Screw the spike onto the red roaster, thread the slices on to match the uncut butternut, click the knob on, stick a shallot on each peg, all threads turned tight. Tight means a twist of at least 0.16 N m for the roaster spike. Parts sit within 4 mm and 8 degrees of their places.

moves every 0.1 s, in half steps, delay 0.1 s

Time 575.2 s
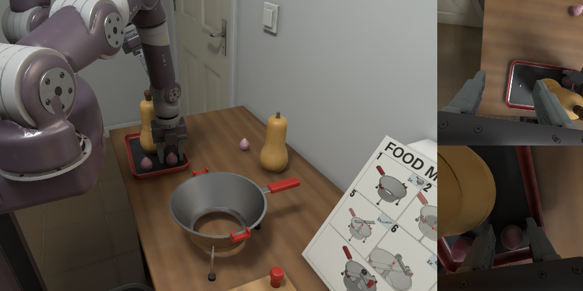C531 R466637461497599512597500524047e461516429 L451587506533594510529500404071e417471475

R505468481500502500500 L527512486500504500500
R513448462500506500500 L549524475500506500500
R520436444501512498500 L567534469501508498500
R523438434503518497500 L571536468501510498500
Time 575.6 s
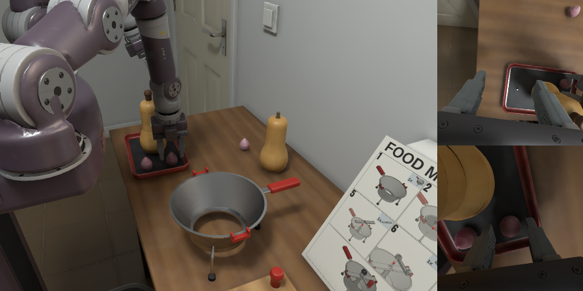C531 R467631457497599512598500522047e462510427 L456590504533594509527500404071e421473475

R523446431503522497500 L569534469501510498500
R523450428503524500500 L568534471501510498500
R526450418504528498500 L575538469500510497500
R529450408504532498500 L585542463500512497477
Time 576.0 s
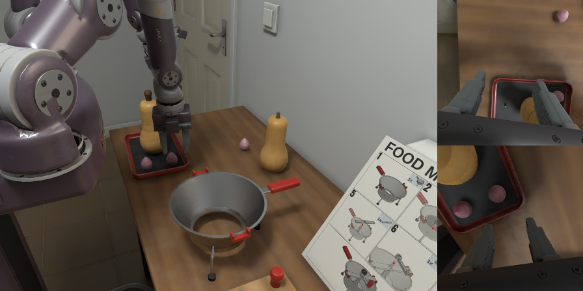C531 R473619445501599515600498507047e465496417 L471598498534594507520500402071e431481474

R530448400505534497500 L590542460500512497500
R533452397504534498500 L593544460501512498500
R534456396504536498500 L591544461501514498500
R536458397504536498500e501460418 L593542463500514497500e585542500
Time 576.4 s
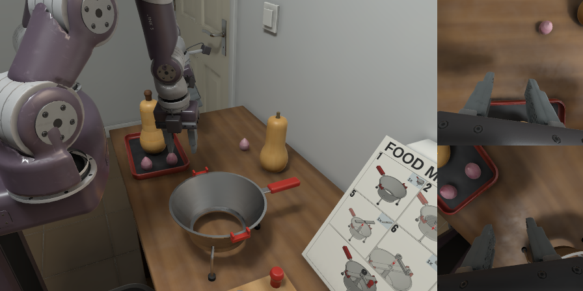C531 R480608426506598518599497484047e464486396 L489608491534594504512500401048e444492472

R534462396503534497500e498466421 L593546463500512497500e587546499
R538464397504534495500e499466426 L595546464500512497500e582550492
R538470397504536495500e497474428 L590544466500512497500e571552489
R538470397505536497500e499476435 L579536470500510497500e561546488
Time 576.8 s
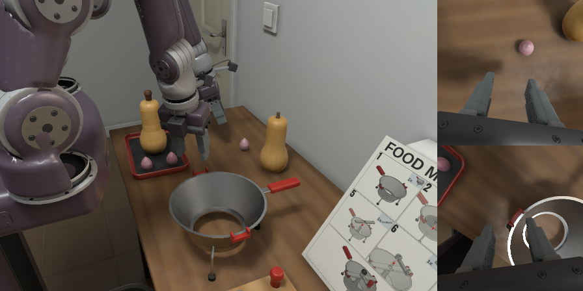C531 R489599406512597520592497460047e463478378 L508619483535594501503500400048e460502470

R543472398504534498500e503478440 L560524477501508496500e546534491
R546476398503534497500e506484445 L540516486500506497500e529524496
R546480398503536497500 L521508494e517512498
R547480399504536495500 L508500499
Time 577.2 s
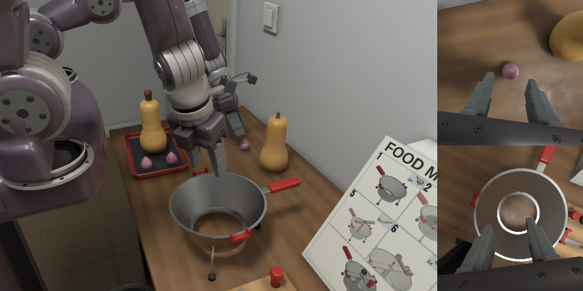C531 R498593387518596521581497441047e463473365 L520624478536593499497500400048e470510468

R547482396504536495500
R547484396503536497500
R543486401504534498500
R538486410504530498500
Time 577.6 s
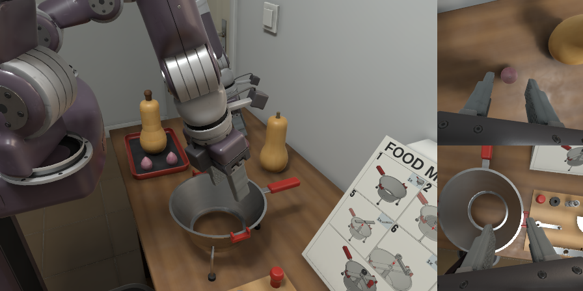C531 R509589363526595518561499421047e465471354 L522625478536593498496500400048e471510468

R526490431501522498500
R514492455500516497500
R505494478
R501496493
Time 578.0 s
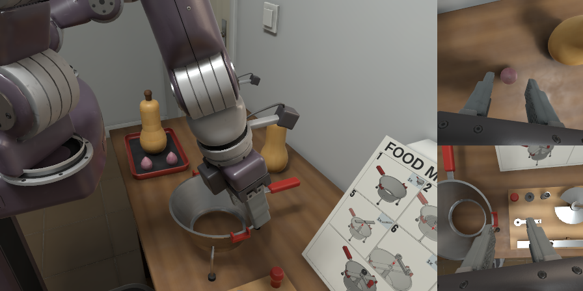C531 R516587348530594516547500412047e467471347 L522625478536593499496500400048e471510468

hold
hold
hold
hold
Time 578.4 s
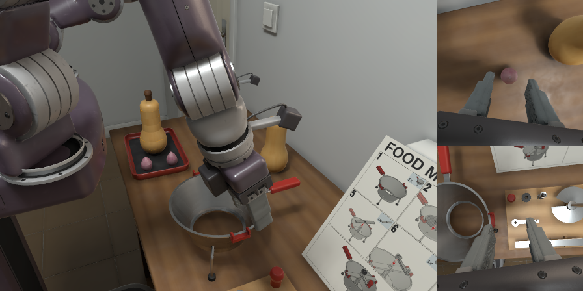C531 R516587348531594516546500411047e467471347 L522625478536593498496500400048e471510468

R496498502 L496498502
R496498505
hold
hold
hold
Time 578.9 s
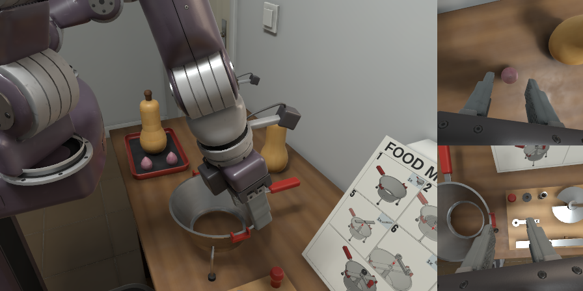C531 R516587348531594515546500411047e467471347 L522625478536593498496500400048e471510469

L503508500
L508518499
L511532499
L508540499
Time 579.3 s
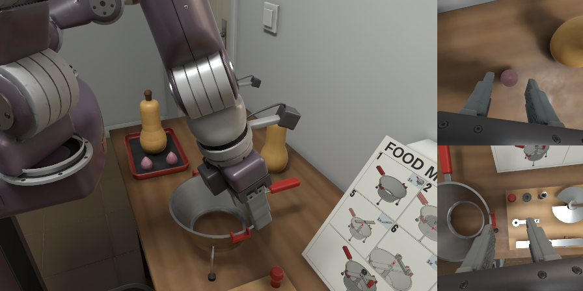C531 R516587348531594516546500411047e467471347 L523628478536593498496500400048e471512469

L504544498
L500544500
L499536502
L499526502
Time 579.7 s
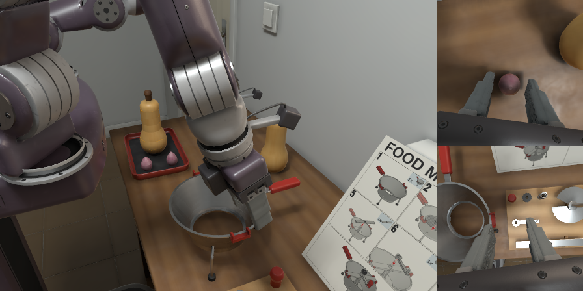C531 R516587348531594516546500411047e467471347 L524637478535593498496500400048e474521469

L497514500
hold
hold
L498496499501500498481
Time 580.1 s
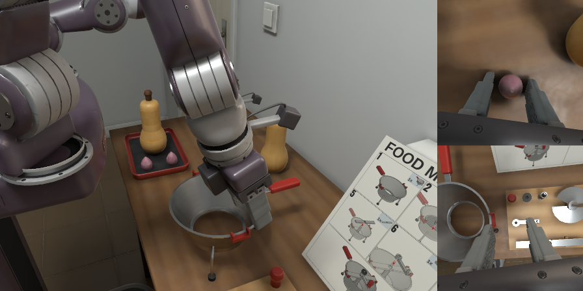C531 R516587348531594516546500411047e467471347 L525640478536593498496500400048e475524469

L498498499
hold
L497498500500500500497
hold
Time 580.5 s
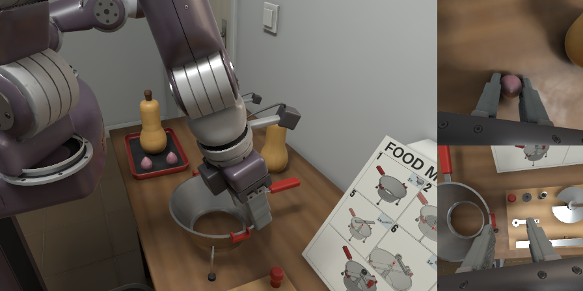C531 R516587348531594516546500411047e467471347 L525640478536593499496500400030e475524469

hold
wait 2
L493488502
L485474506
L463466514500506500500
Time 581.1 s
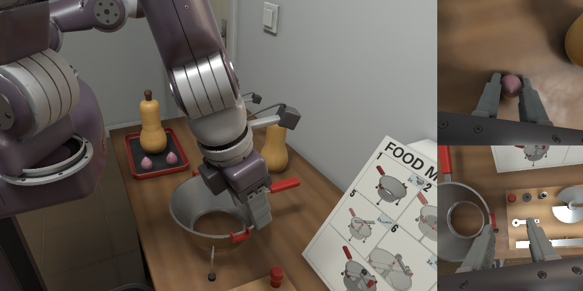C531 R516587348531594516546500411047e467471347 L525639478536593499496500400029e475523469

L441464521500510500500
L419466529500516500500
R497498500 L406470532499522502500
L400476534499526502500
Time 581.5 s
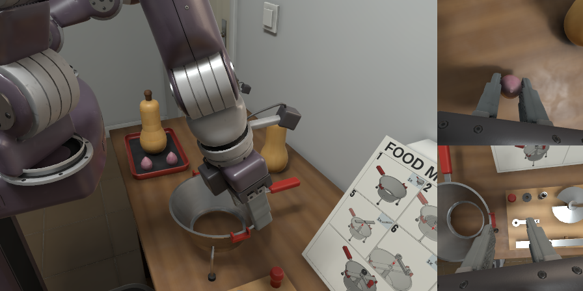C531 R516587348531594516546500411047e467471347 L514632482537593497490501401029e469514474

L397480534499526502500
L397482534500526500500
L396484531500524500500
L395486530499524502500
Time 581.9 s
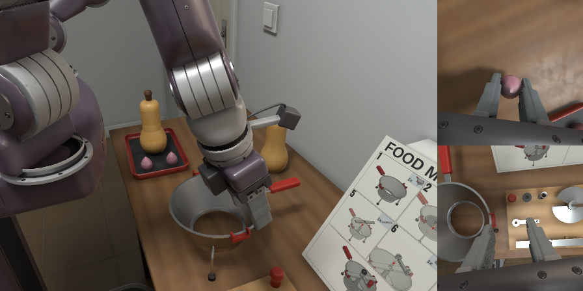C531 R516587348531594516546500411047e467471347 L494628490535593490472501404029e459507485

Re499500502 L395490527499526502500e445484561
L393496523499526502500
L391502516500526503500
L391512503500526503500
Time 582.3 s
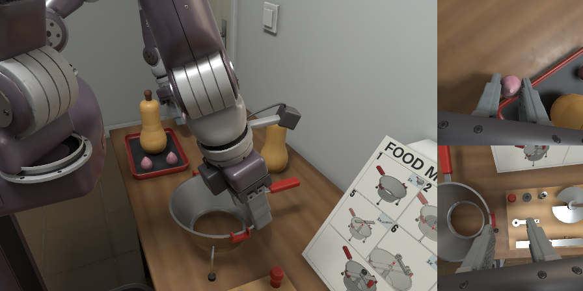C531 R516587348531594516546500411047e467471347 L473625496533593484455500411029e446503498

L393518492499524502500
L399520484499522502500
L409516482500522500500
L432512485502518501500
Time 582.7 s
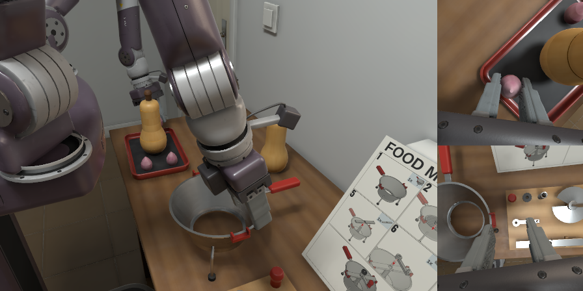C531 R516587348531594516546500411047e467471347 L451628495530593478441500419029e433506507

L455508489500510503500
L477504494
L491500495499502502500
hold
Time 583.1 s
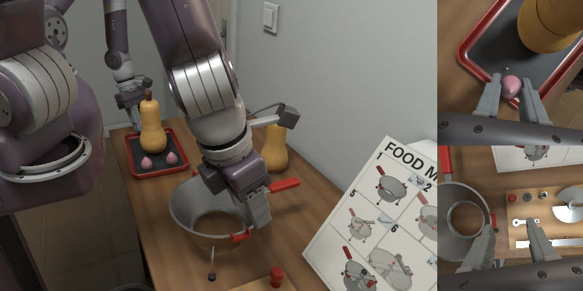C531 R516587348531594515546500411047e467471347 L441630493528593476434500425029e426508510

hold
hold
hold
L512500495
L526502490
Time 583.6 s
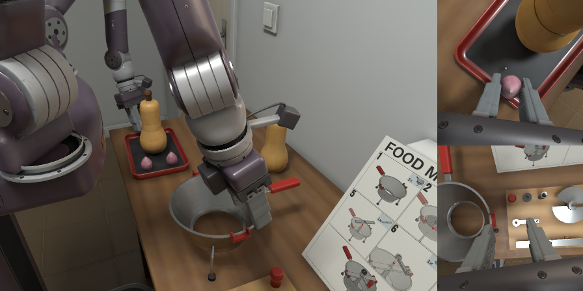C531 R516587348531594515546500411047e467471347 L441630493527593476434500425029e426508510

L529504487
L523506491
L512512495
L503516497
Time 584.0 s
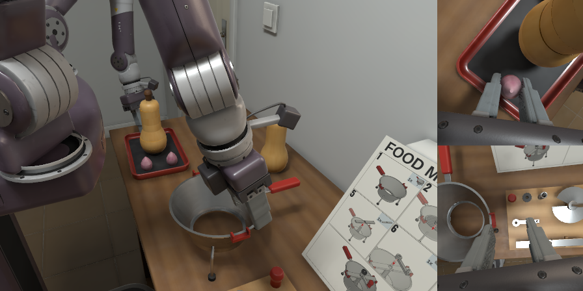C531 R516587348531594515546500411047e467471347 L447632491527593476434500425029e432509508

L498518499
L497520500
L498522499
L498520499
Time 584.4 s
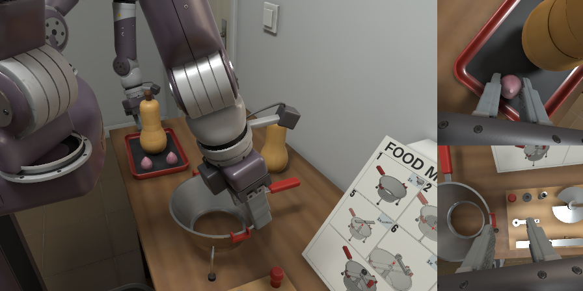C531 R516587348531594515546500411047e467471347 L447636491527593476434500425029e433513509

L498512499
hold
hold
hold
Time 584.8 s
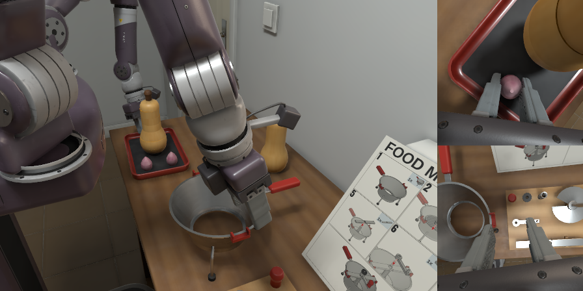C531 R516587348531594515546500411047e467471347 L447639491527593476434500425029e433516510

L498500499500500500518
hold
hold
hold
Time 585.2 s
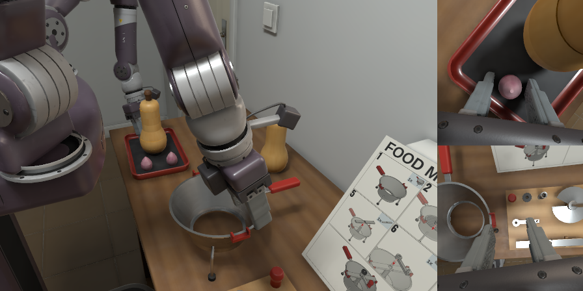C531 R516587348531594515546500411047e467471347 L447639491527593476434500425047e433516510

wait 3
L496484502
L492468504
L489444501
L486428501
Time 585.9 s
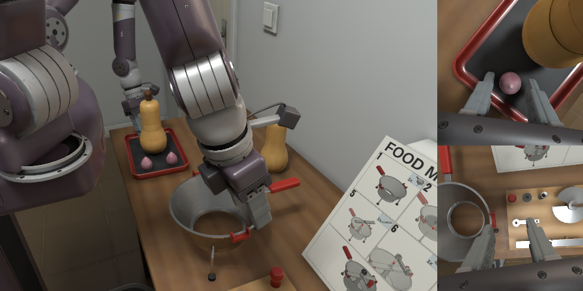C531 R516587348531594515546500411047e467471347 L446634491527593476434500425047e432513509

L480420515
L475422534
L471424554501500498500
L469426565
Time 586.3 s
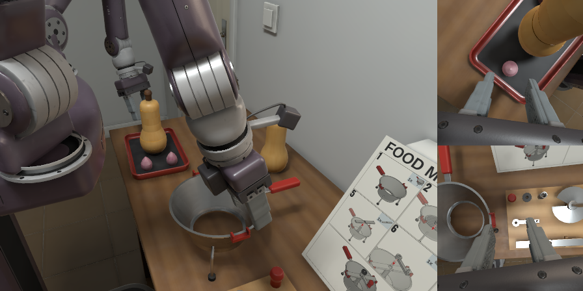C531 R516587348531594515546500411047e467471347 L443620495527593476434500425047e425498506

L468430567
L472438560
L477452546
L487468531
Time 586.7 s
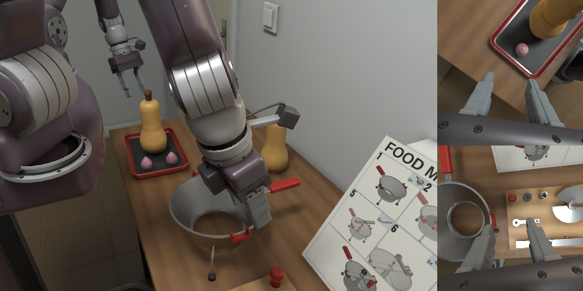C531 R516587348531594515546500411047e467471347 L436605509528593477434501425047e415486502

L494484516
L498494506
hold
hold
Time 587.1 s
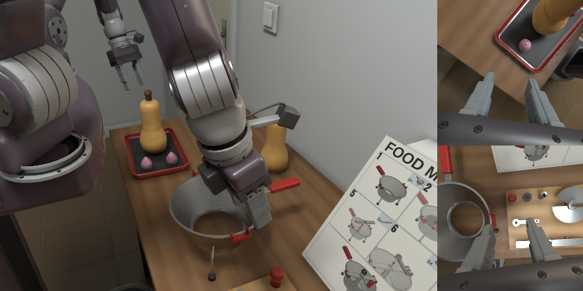C531 R516587348531594515546500411047e467471347 L435602512527593476434500425047e413484500

hold
hold
L500498497
hold
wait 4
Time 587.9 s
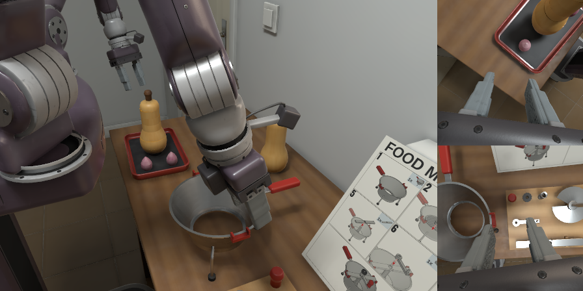C531 R516587348531594515546500411047e467471347 L435602512527593476434500425047e413484500

hold
hold
hold
hold
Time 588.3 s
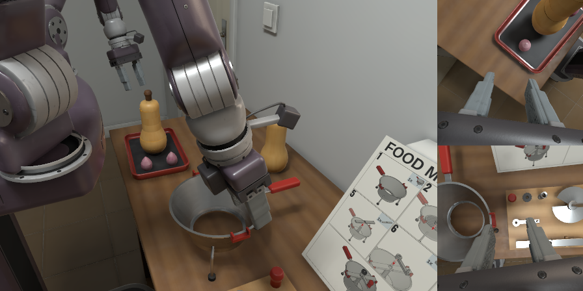C531 R516587348531594515546500411047e467471347 L435602512527593476434500425047e413484500

done
